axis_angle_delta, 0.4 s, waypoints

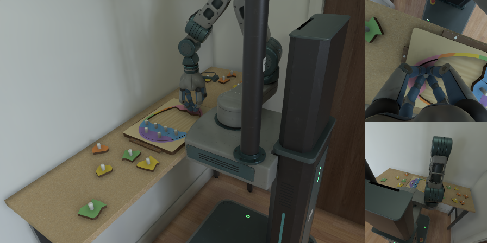R 315 -105 841, 0 0 -100, 46 89 0, 9, tips 0 -14 157, 13 0 158, 0 14 157, -15 0 158. Base. Camera -339 800 1454, 53 -67 -52, -81 -58 -8

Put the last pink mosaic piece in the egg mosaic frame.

position: 0.0 -0.3 -0.1; gripper: 1.2; thumb: 0.0 -0.2 0.0; index: 0.2 0.0 0.0; middle: 0.0 0.2 0.0; ring: -0.2 0.0 0.0
base: 0.0 0.0 0.0
